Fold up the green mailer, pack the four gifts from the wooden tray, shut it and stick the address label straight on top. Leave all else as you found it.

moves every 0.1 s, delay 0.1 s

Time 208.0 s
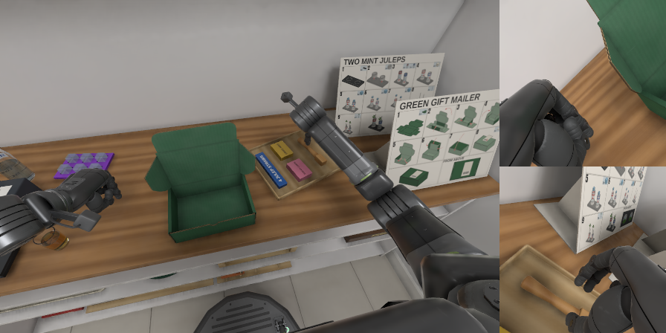C550 R556624385502598517584489553034t515522624i524571625m506571625r490540566l478539560e581603302 L415612317501597526495526404000t521456580i518452624m506456574r490460566l478461560e362567221 E488548

R504501504
hold
hold
hold
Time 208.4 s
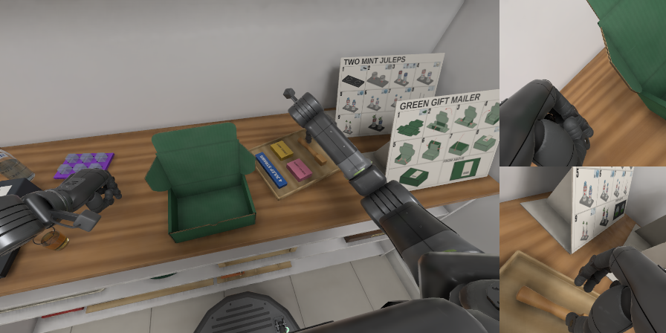C550 R557625387503598517588489546034t515522624i524571625m506571625r490540566l478539560e577602304 L415612317501597526495526404000t521456580i518452624m506456574r490460566l478461560e362567221 E488548

R501514500
R502528500e501507494
R502534499e501508493
R502527499
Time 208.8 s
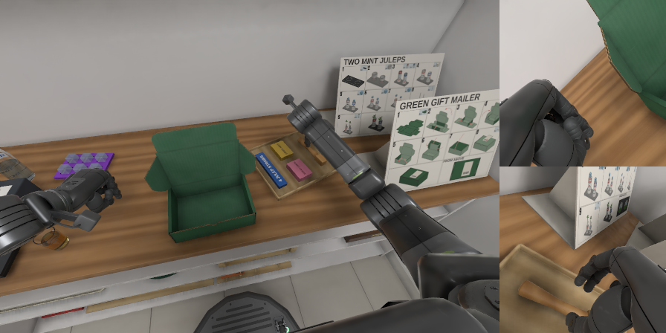C550 R558634387503599517588489546034t515522624i524571625m506571625r490540566l478539560e577604302 L415612317501597526495526404000t521456580i518452624m506456574r490460566l478461560e362567221 E488548

R501522499
R500519499
R500512500
R500504500
